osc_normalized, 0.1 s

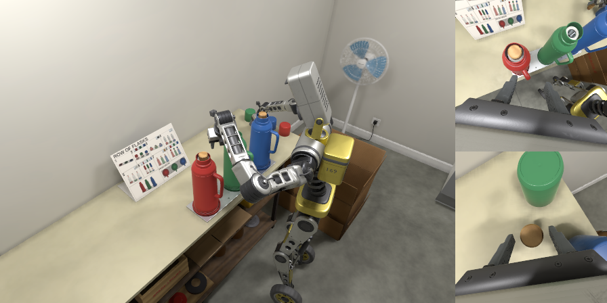R 549 -604 831, 43 -26 -87, -52 -85 0, 70. L 406 244 1279, 26 -32 -91, -77 -64 0, 55. Base. Camera -70 1161 2106, 33 -69 -64, -90 -43 0

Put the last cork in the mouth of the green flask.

[0.000, 0.003, 0.000, 0.000, 0.000, 0.000, 0.45, 0.000, 0.000, 0.000, 0.000, 0.000, 0.000, 0.00, 0.000, 0.000, 0.000]
